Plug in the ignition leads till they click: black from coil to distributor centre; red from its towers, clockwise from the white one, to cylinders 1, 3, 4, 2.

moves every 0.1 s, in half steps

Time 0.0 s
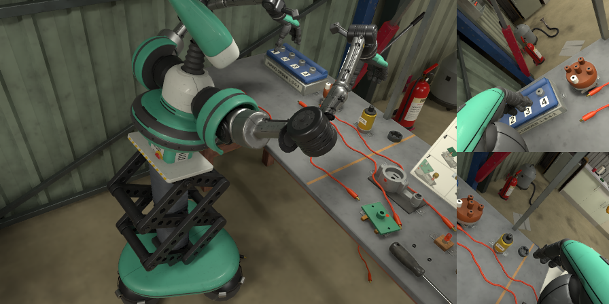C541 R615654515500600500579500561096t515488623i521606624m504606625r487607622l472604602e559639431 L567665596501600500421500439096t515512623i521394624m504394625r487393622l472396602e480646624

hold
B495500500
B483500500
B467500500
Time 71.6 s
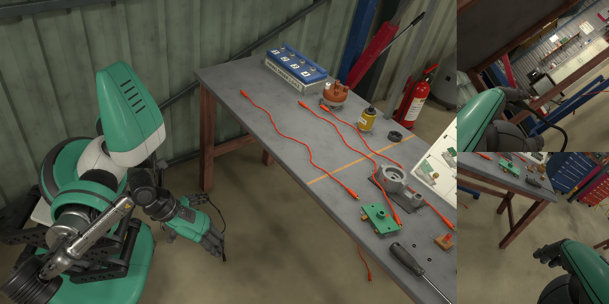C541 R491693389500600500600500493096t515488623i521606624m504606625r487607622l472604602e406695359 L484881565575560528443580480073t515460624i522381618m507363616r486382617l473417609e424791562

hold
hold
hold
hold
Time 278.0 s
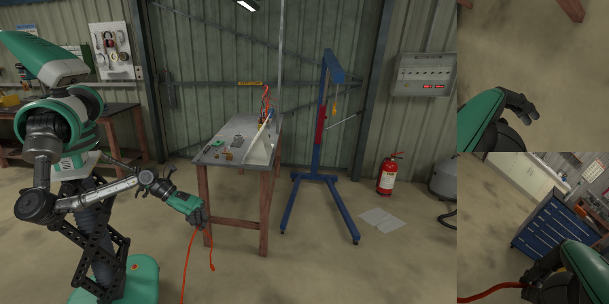C523 R470628409518598494594481472000t515540625i525552626m507551626r490543556l478542551e355602405 L332739630451586487445458427046t515484624i524422626m507423626r490460566l479461559e290625591

hold
hold
hold
hold
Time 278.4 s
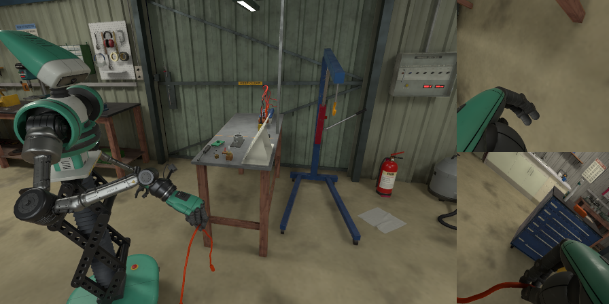C523 R470628409518598494594481472000t515540625i525552626m507551626r490543556l478542551e355602405 L332739630451586487445458427046t515484624i524422626m507423626r490460566l479461559e290625591

hold
hold
hold
R519480505 L513480504497506496500
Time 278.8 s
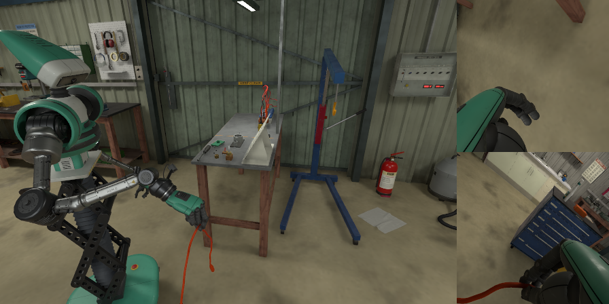C523 R470628409518598494594481472000t515540625i525552626m507551626r490543556l478542551e355602405 L332739630451586487445458427046t515484624i524422626m507423626r490460566l479461559e290625591

R537460511 L526462507495514493500
R542444529501496496500 L534446510492518489500
R536436552501490492500 L538438509490520488500
R524432573502486489500 L543426510487522486500
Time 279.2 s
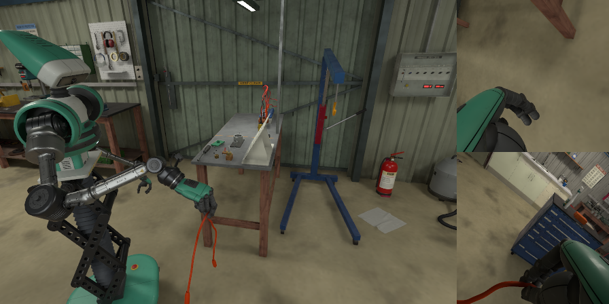C523 R478618415521598495594478475000t515540625i525552626m507551626r490543556l478542551e364599407 L339729631456589488434459437046t515484624i524422626m507423626r490460566l479461559e284621596

R514432585502486487500 L543418510487524486500
R505436593502486487500 L543416510490524488500
R501438595502484487500 L545416510490524488500
R497442596504484487500 L545414510490522488500
